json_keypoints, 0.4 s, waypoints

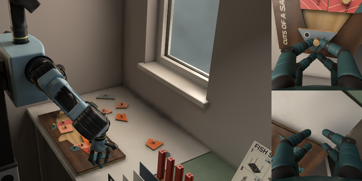R 266 -274 898, 0 0 -100, -87 -49 0, 23, tips 19 -19 131, 19 20 131, -19 20 131, -19 -20 131. L 320 304 898, 1 0 -100, -98 -17 -1, 7, tips 19 11 130, 19 -12 130, -19 -6 131, -19 6 130. Base. Camera -293 -1372 1872, 50 74 -44, 84 -55 3
{"right": {"points": [265.8, -274.0, 1018.4, 284.3, -263.4, 898.4, 247.2, -284.5, 898.4], "thumb": [18.9, -19.4, 130.8], "index": [18.6, 19.5, 131.1], "middle": [-18.6, 20.0, 131.2], "ring": [-18.6, -19.9, 131.1]}, "left": {"points": [318.2, 304.5, 1018.2, 306.0, 301.7, 898.1, 333.0, 306.5, 898.4], "thumb": [18.6, 11.3, 130.1], "index": [18.6, -12.4, 130.4], "middle": [-18.6, -5.5, 130.6], "ring": [-18.6, 5.7, 130.5]}, "base": [0.0, 0.0, 0.000]}

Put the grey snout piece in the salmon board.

{"right": {"points": [266.0, -274.0, 1018.3, 284.5, -263.5, 898.3, 247.5, -284.6, 898.4], "thumb": [18.9, -20.0, 130.8], "index": [18.6, 20.2, 131.0], "middle": [-18.6, 20.5, 131.1], "ring": [-18.6, -20.5, 131.3]}, "left": {"points": [304.5, 318.2, 998.9, 295.1, 316.9, 878.8, 314.8, 319.9, 878.9], "thumb": [18.6, 4.8, 127.6], "index": [18.6, -1.2, 125.8], "middle": [-18.6, 6.9, 124.8], "ring": [-18.6, -6.6, 124.7]}, "base": [0.1, 0.1, 0.000]}
